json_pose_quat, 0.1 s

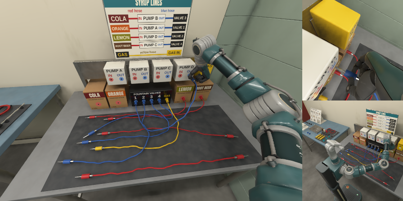R 675 -314 225, 25 34 -91, 4 -94 -34, 5, tips 18 32 107, 18 58 109, 6 45 62, -10 44 56, -22 42 51. Base. Head -6 41. Camera 137 -11 565, 75 -8 -66, -10 -99 0
{"arm": {"position": [0.675, -0.314, 0.225], "rotation": [0.175, -0.977, 0.003, -0.126], "gripper": 0.005, "thumb": [0.018, 0.032, 0.107], "index": [0.018, 0.058, 0.109], "middle": [0.006, 0.045, 0.062], "ring": [-0.010, 0.044, 0.056], "little": [-0.022, 0.042, 0.051]}, "base": [0.000, 0.000, 0.000], "head": [-0.104, 0.716]}

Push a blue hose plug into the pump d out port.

{"arm": {"position": [0.679, -0.316, 0.224], "rotation": [0.176, -0.977, -0.001, -0.124], "gripper": 0.000, "thumb": [0.019, 0.045, 0.101], "index": [0.022, 0.043, 0.100], "ring": [-0.010, 0.043, 0.055], "little": [-0.021, 0.042, 0.051]}, "head": [-0.104, 0.717]}
